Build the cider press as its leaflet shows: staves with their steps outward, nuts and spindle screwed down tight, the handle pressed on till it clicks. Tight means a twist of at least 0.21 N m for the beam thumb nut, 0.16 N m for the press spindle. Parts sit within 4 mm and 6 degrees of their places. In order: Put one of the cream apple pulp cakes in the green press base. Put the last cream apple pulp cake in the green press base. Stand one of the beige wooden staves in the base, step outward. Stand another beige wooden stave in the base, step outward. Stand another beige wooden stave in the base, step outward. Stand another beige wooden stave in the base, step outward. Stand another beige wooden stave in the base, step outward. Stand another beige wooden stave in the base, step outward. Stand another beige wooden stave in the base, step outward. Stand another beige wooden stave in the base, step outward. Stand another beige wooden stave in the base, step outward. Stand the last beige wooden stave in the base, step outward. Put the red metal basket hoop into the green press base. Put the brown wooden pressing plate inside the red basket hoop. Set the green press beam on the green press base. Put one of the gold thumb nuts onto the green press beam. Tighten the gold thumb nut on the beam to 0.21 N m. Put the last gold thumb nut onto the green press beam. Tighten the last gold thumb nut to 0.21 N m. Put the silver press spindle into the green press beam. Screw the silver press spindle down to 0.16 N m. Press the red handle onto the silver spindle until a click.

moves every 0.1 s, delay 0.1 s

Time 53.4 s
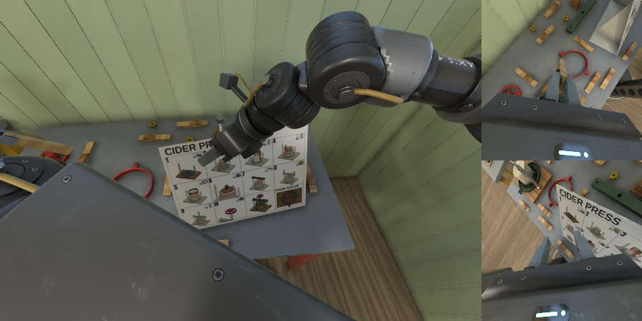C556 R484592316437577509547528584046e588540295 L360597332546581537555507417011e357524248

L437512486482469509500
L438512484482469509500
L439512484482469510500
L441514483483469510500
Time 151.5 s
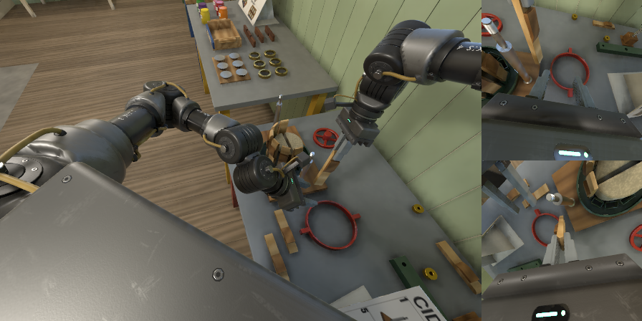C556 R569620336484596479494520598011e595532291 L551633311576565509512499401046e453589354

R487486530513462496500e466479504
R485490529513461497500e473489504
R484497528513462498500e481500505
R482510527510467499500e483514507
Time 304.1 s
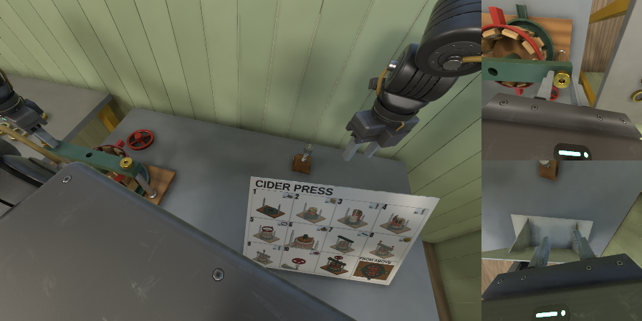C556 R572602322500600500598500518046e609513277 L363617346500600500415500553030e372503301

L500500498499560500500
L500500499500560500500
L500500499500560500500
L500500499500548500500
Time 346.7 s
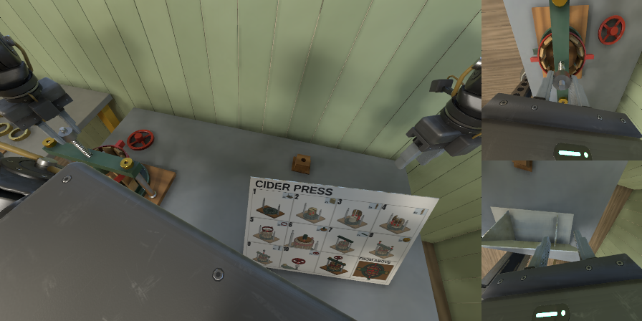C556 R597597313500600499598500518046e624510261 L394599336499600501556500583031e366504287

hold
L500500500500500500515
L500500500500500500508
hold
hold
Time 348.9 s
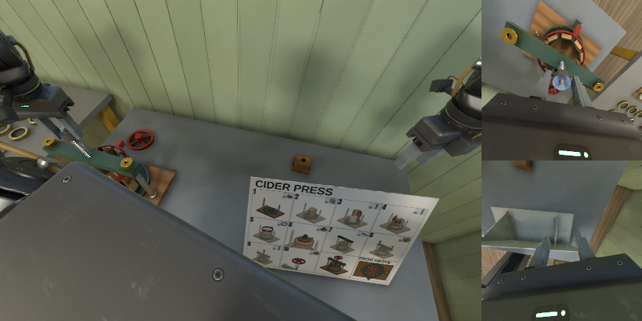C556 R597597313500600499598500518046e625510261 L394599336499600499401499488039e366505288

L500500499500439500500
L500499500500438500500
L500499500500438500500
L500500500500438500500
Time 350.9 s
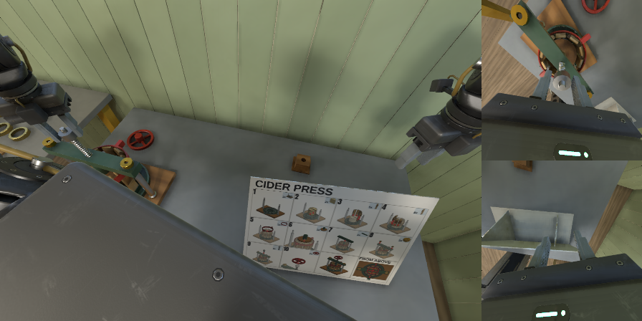C556 R597597313500600499598500518046e624510261 L393599336500600501593500536039e364508286

L500500500500500500500
hold
L500500500500504500500
L500500500500523500500
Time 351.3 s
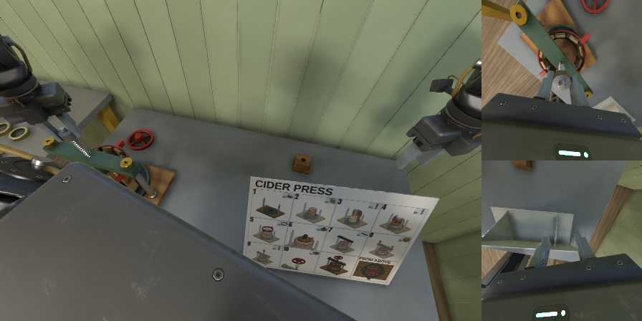C556 R597597313500600499598500518046e624510261 L394599336500600501593499536031e364508286

L500500500500544500500
L500500500500558500500
L499500500500561500500
L499500500500561500500
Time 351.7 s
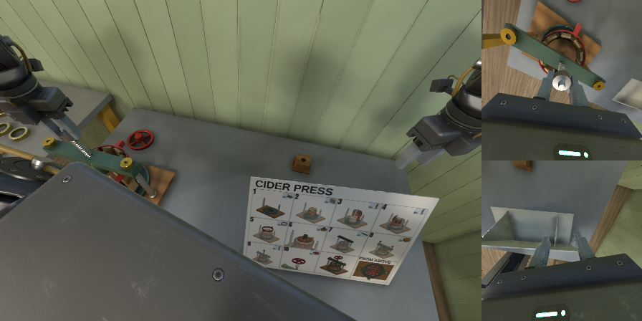C556 R597597313500600499598500518046e624510261 L394599336501600501598499480031e364508286

L499500500500561500500
L499500500500562500500
L499500500500562500500
L499500500500562500500
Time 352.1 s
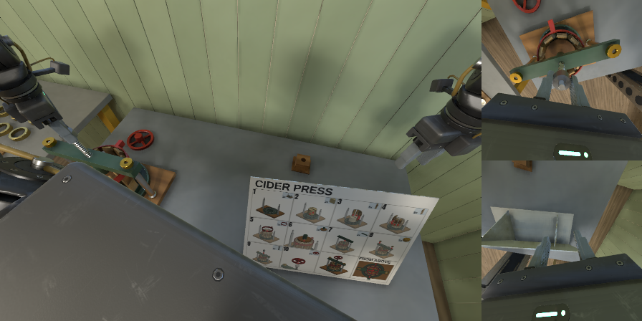C556 R597597313500600499598500518046e624510261 L394600336501600500554499416031e364507287

L499500500500562500500
L499500500500562500500
L499500500500562500500
L499500501500562500500
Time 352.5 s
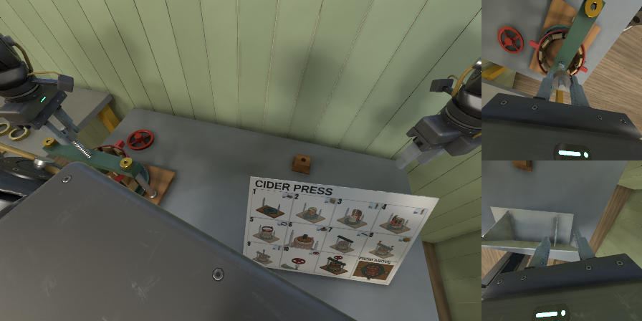C556 R597597313500600499598500518046e624510261 L394600336501600499486499401031e365507287

L499500501500562500500
L499500501500561500500
L500500501500562500500
L500500501500562500500
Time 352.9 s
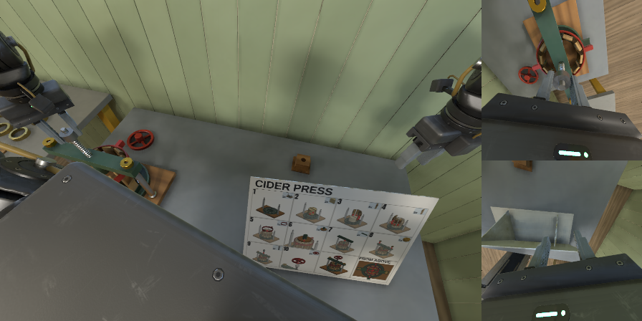C556 R597597313500600500598500518046e624510262 L394600336500600499418499443031e365506288

L500500501500562500500
L500500501500562500500
L500500501500562500500
L500500501500562500500
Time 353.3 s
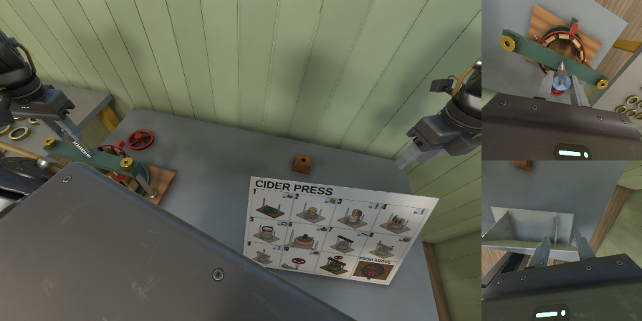C556 R597597313501600500598500518046e624510262 L394600336499600499402499519031e366506288

L500500500500562500500
L500500500500561500500
L500500500500562500500
L500500500500562500500
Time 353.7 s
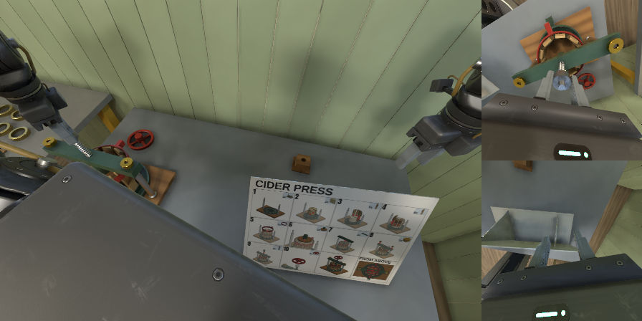C556 R597597313500600499598500518046e624510261 L394600336499600500455499589031e366505288

L500500500500562500500
L500500500500562500500
L500500500500558500500
L500500500500539500500
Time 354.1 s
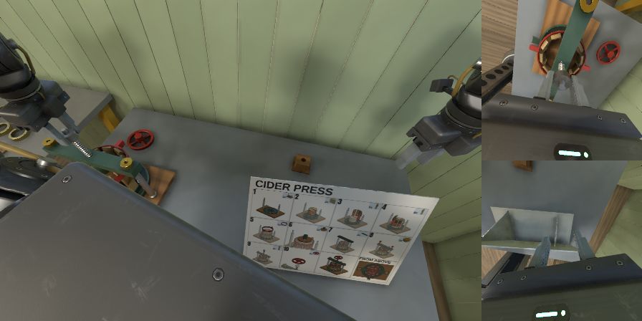C556 R597597313500600499598500518046e624510261 L394600336499600501525499597031e366505287

L500500500500518500500
hold
hold
hold
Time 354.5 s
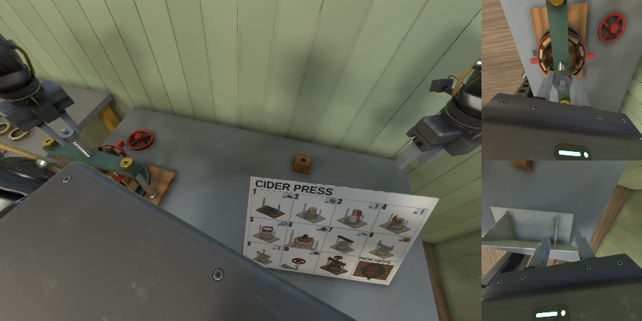C556 R597597313500600499598500518046e624510261 L394601336499600501556499583031e366505287

L500500500500500500515
L500500500500500500508
hold
hold
L500500500500488500500
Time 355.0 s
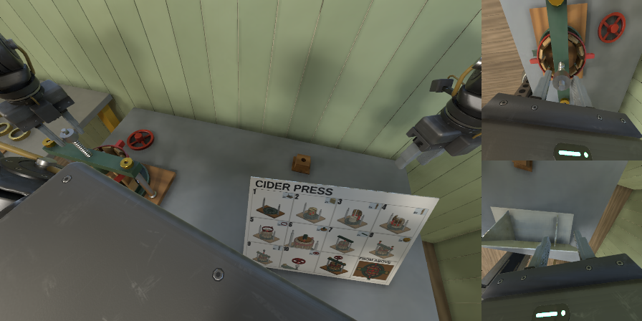C556 R597597313500600499598500518046e624510261 L394601336499600501556499583039e366505287

L500499500500466500500
L500499500499448500500
L500500500499439500500
L501500500500439499500
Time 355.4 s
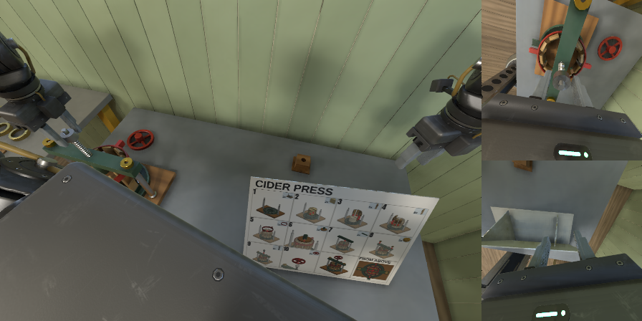C556 R597597313500600499598500518046e624510262 L393600337499600500504500600039e366505288

L501500500500438500500
L500500499500439500500
L500500499500438500500
L500500500501438499500
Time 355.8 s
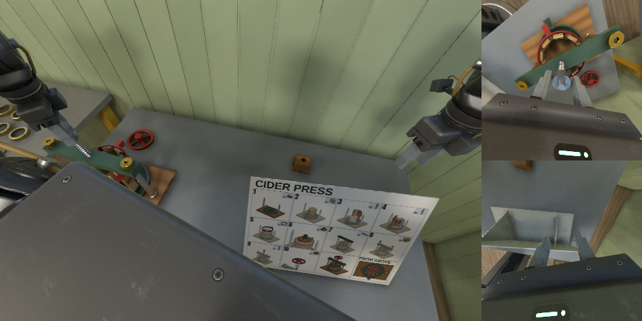C556 R597597313500600499598500518046e624510261 L393601336500600500430500572039e366506288

L500500500501438500500
L500500500500438500500
L500500499500439500500
L500500500500438500500
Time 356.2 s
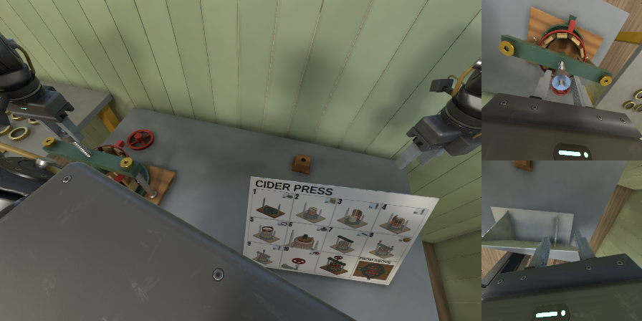C556 R597597313500600499598500518046e625510262 L394601336500600500400500509039e366506287

L500500500500438500500
L500500500500438500500e498504500
L500500499500438500500
L500500499500439500500
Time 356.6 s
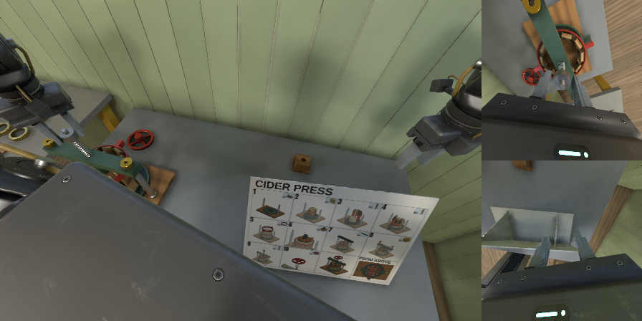C556 R597597313500600499598500518046e624510261 L393601336500600500432500426039e365507287

L501499500500438500500
L501499500500439500500
L501500500500439500500
L500500500500438500500
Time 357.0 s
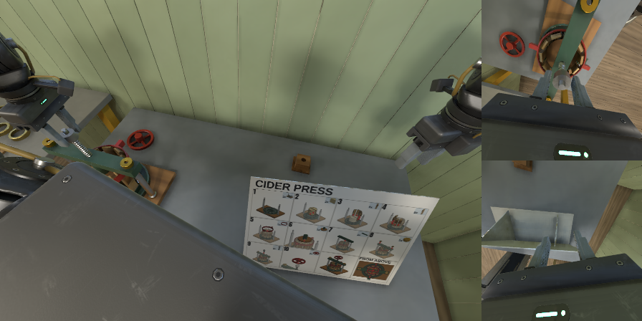C556 R597597313500600499598500518046e624510261 L394600336500600500496500400039e365507287

L500500500500438500500
L500500500500438500500
L500500500500438500500
L500500500500439500500
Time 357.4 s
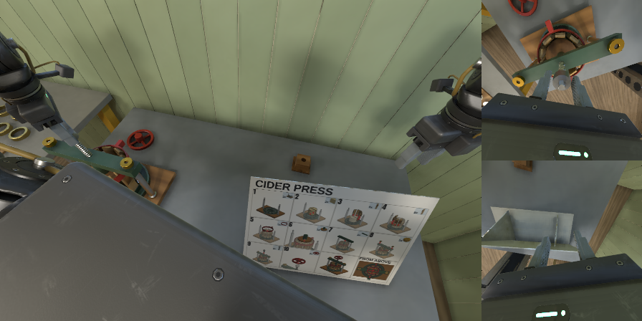C556 R597597313500600499598500518046e624510261 L394601336500600500577501437039e365508287

L500499500500439500500
L500500500500438500500
L500500500500439500500
L500500500500450499500
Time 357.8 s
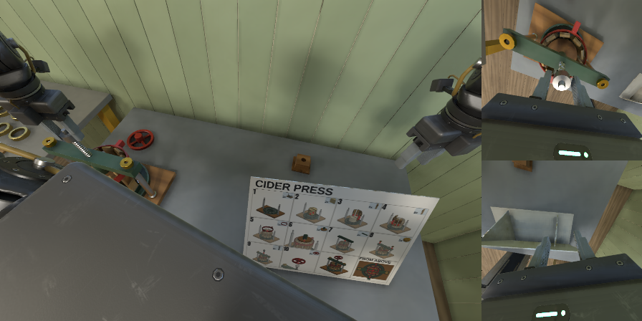C556 R597597313500600499598500518046e624510261 L394601336499600500599501512039e365508288

L500499500500472499500
L500499500500490500500
L500500499
hold
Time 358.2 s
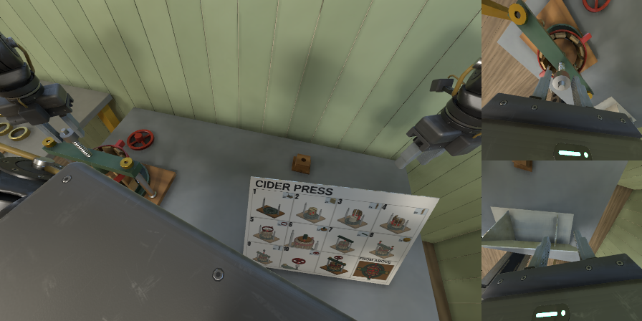C556 R597597313501600499598500518046e625510261 L394600337500600500593500536039e364508287

L500500500500500500461
L500500500
hold
hold
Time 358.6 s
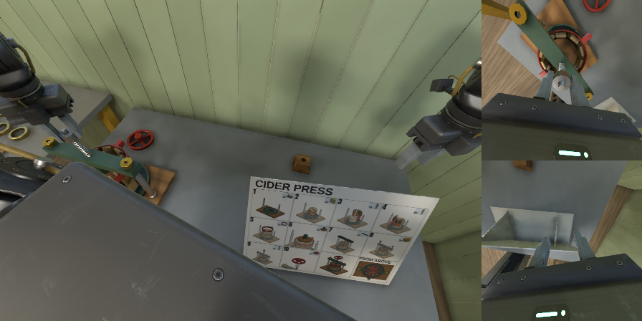C556 R597597313500600499598500518046e624510261 L394600337500600500593500536031e364508288

L500500499500504500500
L500500499500523500500
L500500499500544500500
L500500499500558500500
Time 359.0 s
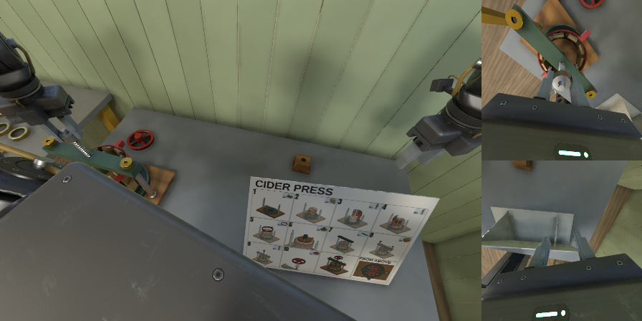C556 R597597313500600499598500518046e624510261 L394600336500600500598500520031e364508287

L500500499500561500500
L500500499500561500500
L500500499500562500500
L500500499500562500500
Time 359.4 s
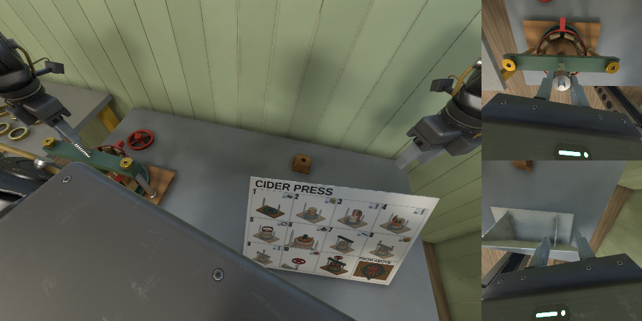C556 R597597313500600499598500518046e624510261 L394601336500600500576500435031e365507287

L499500500500562500500
L499500500500562500500
L499500500500562500500
L499500500500561500500
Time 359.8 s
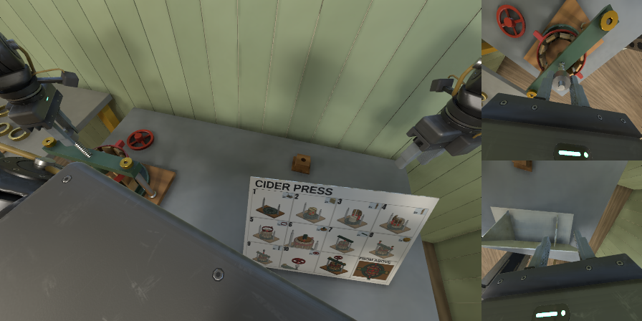C556 R597597313500600499598500518046e624510261 L394601336500600500516500401031e365507288

L499500500500562500500
L499500500500562500500
L499500500500561500500
L499500501500562500500
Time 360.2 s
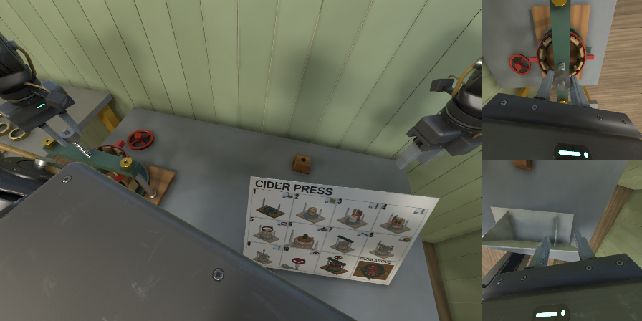C556 R597597313500600499598500518046e624510261 L394601336500600500440500420031e365507287

L499500501500562500500
L499500501500562500500
L499500501500562500500
L499500501500562500500
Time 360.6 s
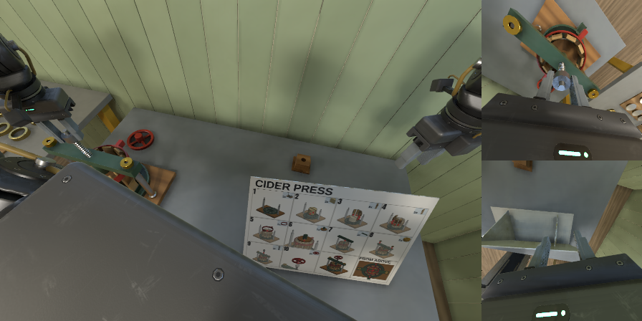C556 R597597313500600500598500518046e624510262 L394601336500600500401500489031e365507288

L500500501500562500500
L500500501500562500500e499503501
L500500501500562500500
L500500501500562500500
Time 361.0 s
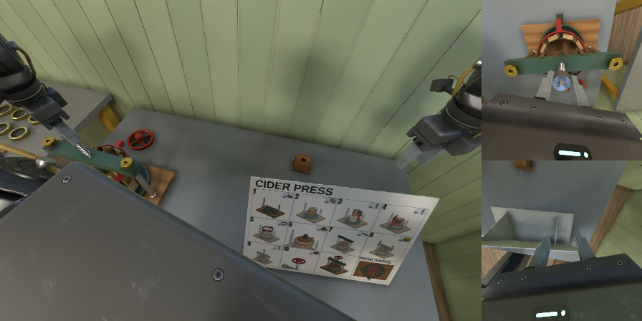C556 R597597313501600499598500518046e625510261 L394601336500600500431500572031e365507288

L500500501500562500500
L500500501500561500500
L501500500500562500500
L501500500500562500500
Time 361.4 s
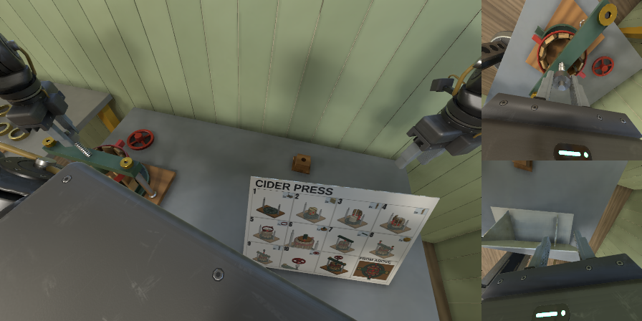C556 R597597313500600500598500518046e624510261 L393601336500600500494500600031e365507288

L501500500500559500500
L501500500500539500500
L501500500500518500500
L501500500500504500500
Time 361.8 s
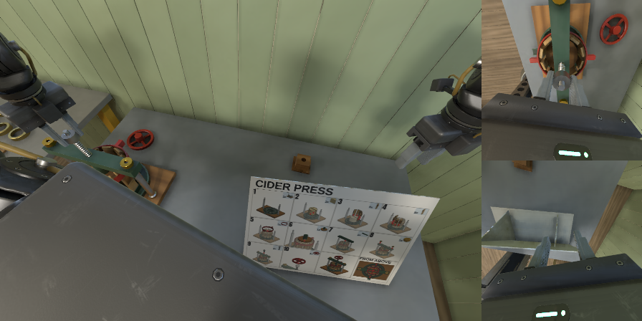C556 R597597313501600499598500518046e625510261 L394602336500600500555500584031e366506288

hold
hold
L501500500500500500515
L501500500500500500508
hold
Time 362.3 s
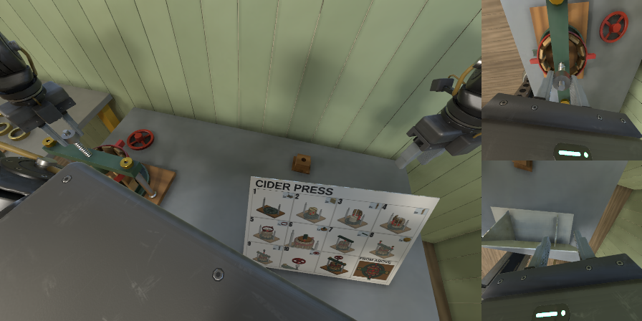C556 R597597313501600499598500518046e625510261 L394602337500600500556500583037e366506288

hold
L500500499500488500500
L499500499500466500500
L499500500500448500500
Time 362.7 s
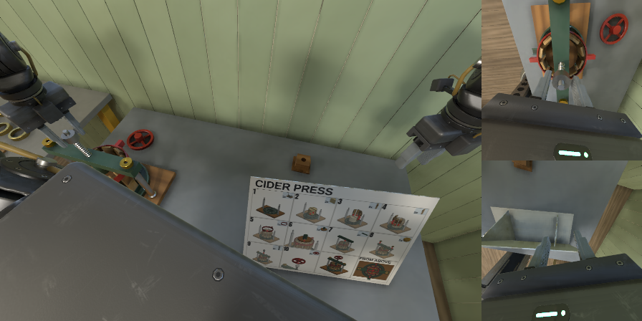C556 R597597313500600499598500518046e624510261 L394602336500600500549500587039e365506288

L500499500500439500500
L500499500500438500500
L500500500500438500500
L500500500500439500500
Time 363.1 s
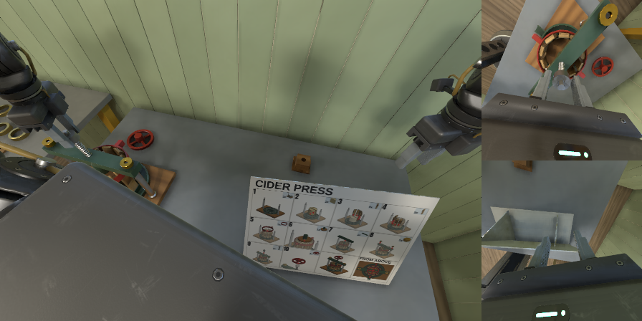C556 R597597313500600499598500518046e624510261 L393602336500600500464500593039e365507288

L500500500500438500500
L500500500500438500500
L500500499500438500500
L501500499500438500500
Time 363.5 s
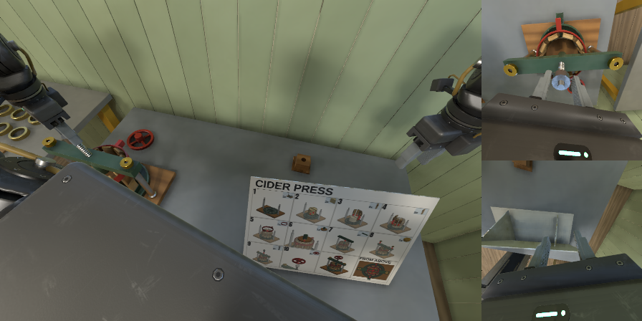C556 R597597313500600499598500518046e624510261 L393602337500600500412500547039e365507288

L500499500500438500500
L500500500500438500500
L500500500500438500500
L500500500500438500500
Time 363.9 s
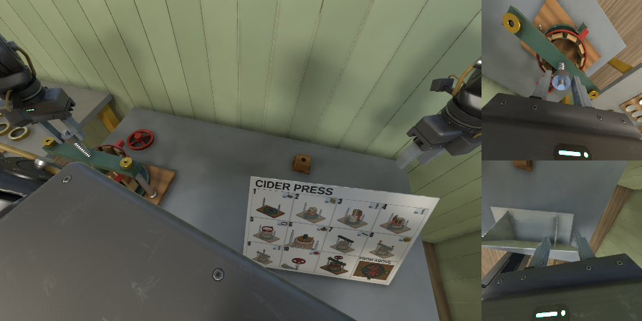C556 R597597313500600499598500518046e624510261 L393602336500600500405501468039e365507287

L500499500500439500500
L500500500499438500500
L501500499499438500500
L500500500500438500500
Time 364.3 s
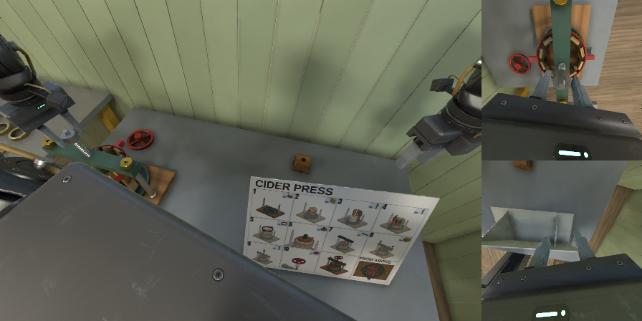C556 R597597313500600499598500518046e624510261 L394602336500600500458500409039e365508287

L500500500500439501500
L500500500500438500500
L500500500500438500500
L500499500500438500500
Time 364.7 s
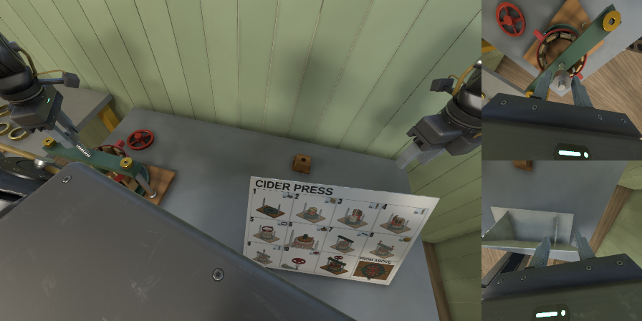C556 R597597313500600499598500518046e624510261 L394602336500600500537500407039e365508288

L500499500500439500500
L501500500500438500500
L500500500500439500500
L500500500500438500500
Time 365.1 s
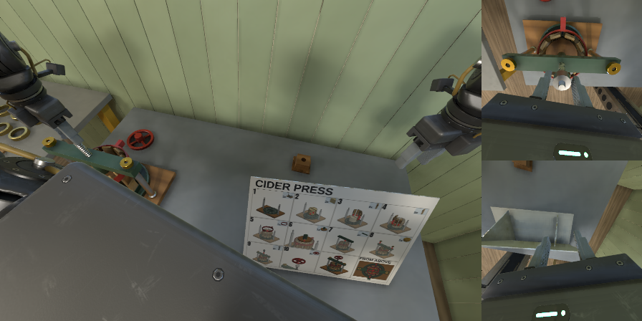C556 R597597313500600499598500518046e624510261 L394602337499600500593501463039e364508288

L500500499500438500500
L500500499500450500500
L500500500500473499500
L500500500500491499500
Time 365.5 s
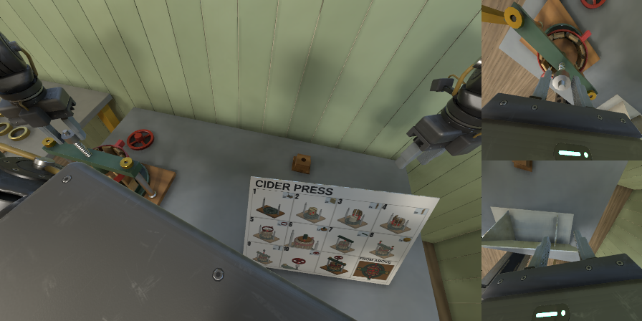C556 R597597313500600499598500518046e624510261 L394602336499600500594501533039e364508288

hold
hold
L500499500500500500461
hold
hold
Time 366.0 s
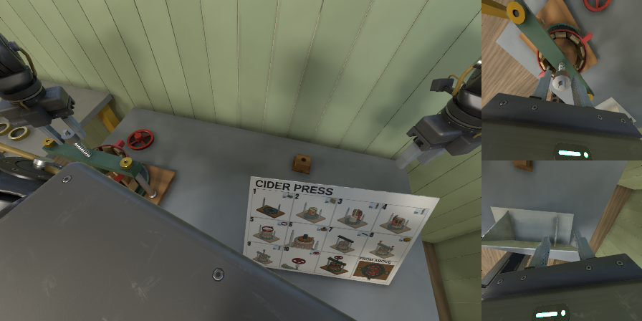C556 R597597313500600499598500518046e624510261 L394602336500600500593500536039e364508288

hold
L500500500500504500500
L500500500500523500500
L500500500500544500500
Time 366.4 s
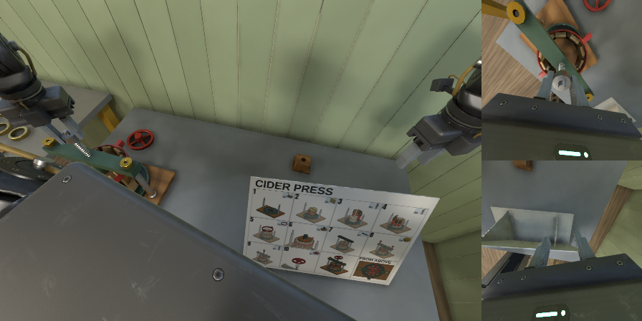C556 R597597313500600499598500518046e624510261 L394602336500600500594500533031e364508288

L500500500500558500500
L500500500500561500500
L500500500500561500500
L500500500500561500500
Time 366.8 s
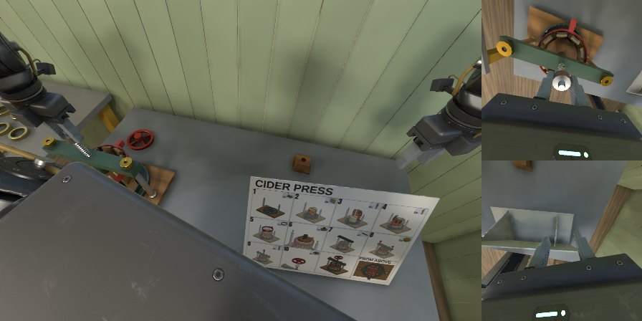C556 R597597313500600499598500518046e624510261 L394602336500600500596500471031e364508288

L500500500500562500500e498502500
L499500500501562500500
L499500500501562500500
L499500500500562500500
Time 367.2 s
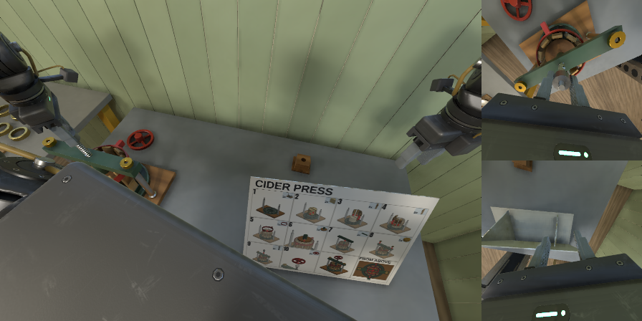C556 R597597313500600500598500518046e624510261 L394602336500600500536500407031e364509288

L499500500500562500500
L499500500500562500500
L499500500500561499500
L499500500500562499500
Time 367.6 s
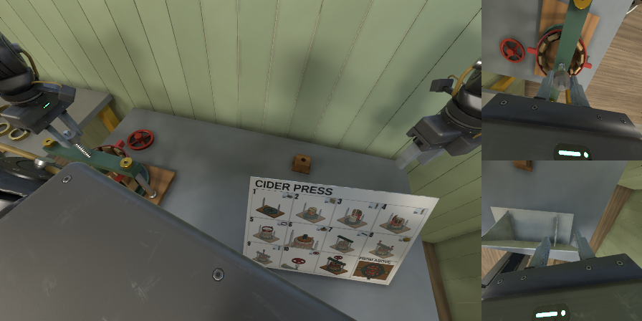C556 R597597313500600500598500518046e624510262 L394602336499600500466500406031e364508288

L499500500500562499500
L499500501500562499500
L499500501500561499500
L500500501500561499500
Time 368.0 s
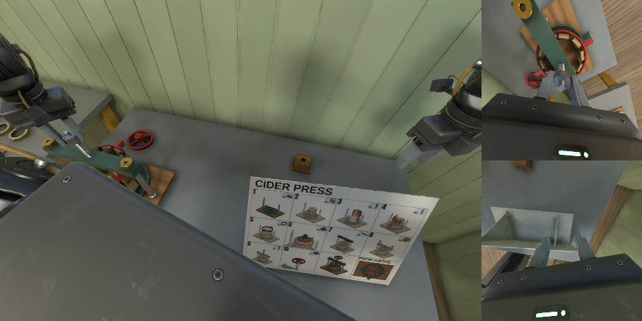C556 R597597313500600499598500518046e624510262 L394603336500600500408500460031e364508288

L500500501500562499500
L500500501500562499500
L500500501500563499500
L500500501500562499500
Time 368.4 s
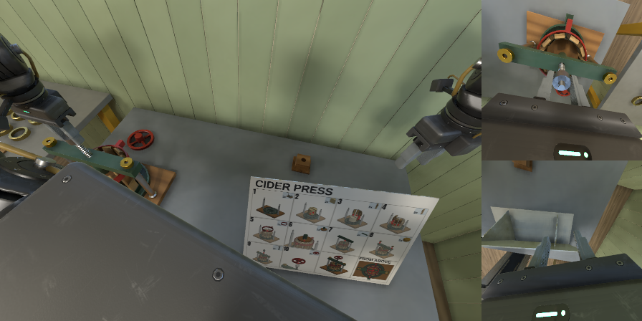C556 R597597313500600500598500518046e624510262 L394603336500600500408500538031e365508288

L500500501500562500500
L500500500500561500500
L500500500500562500500
L500500500499562500500
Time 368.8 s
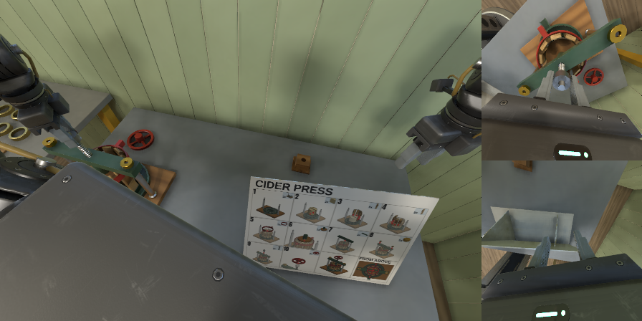C556 R597597313501600499598500518046e625510262 L394603336500600500464500593031e365507288

L500500500499562500500
L500500500500558500500
L500500500500540500500
hold
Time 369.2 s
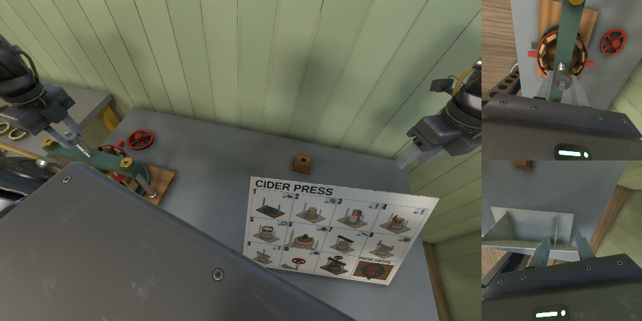C556 R597597313501600499598500518046e624510261 L394603336500600500542500591031e365507288

hold
hold
L500500500499500500514
L500500500499500500508
